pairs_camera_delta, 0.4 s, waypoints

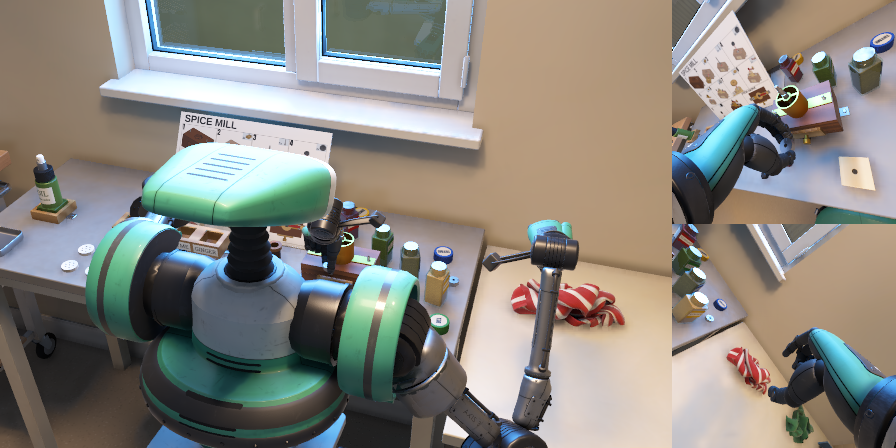R 399 72 1334, 32 55 77, 0 -81 59, 36, tips 15 12 124, 15 82 126, 7 44 74, -10 40 66, -21 39 60. L -14 87 1518, 0 82 57, 11 56 -82, 16, tips 16 -31 124, 24 -62 125, 6 -63 125, -10 -43 56, -22 -42 51. Base. Camera 1064, 0 -83 -57

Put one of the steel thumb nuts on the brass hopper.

R: position x=+0 y=+0 z=+0 grip=+1 thumb thumb_x=+0 thumb_y=-1 thumb_z=+0 middle middle_x=+0 middle_y=+0 middle_z=+0 little little_x=+0 little_y=+0 little_z=+0 | L: position x=-37 y=-59 z=+77 rotation rx=+0.0 ry=-16.2 rz=-10.9 grip=-15 thumb thumb_x=+2 thumb_y=-22 thumb_z=-8 index index_x=-2 index_y=+10 index_z=-3 middle middle_x=-1 middle_y=+12 middle_z=-5 ring ring_x=+0 ring_y=+1 ring_z=+0 little little_x=+1 little_y=+1 little_z=+1 | base forward=+0 left=+0 turn_left=+0.0
